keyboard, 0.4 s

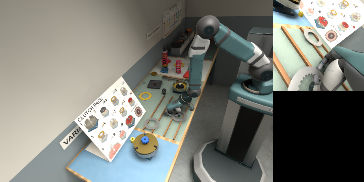R 131 804 783, -4 100 1, -97 -5 22, 9, tips 17 26 107, 18 56 108, 6 43 74. Base. Camera 809, -8 59 81, 99 13 0

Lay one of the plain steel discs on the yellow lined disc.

> x5 index 0 -1 -1 middle 0 0 -2
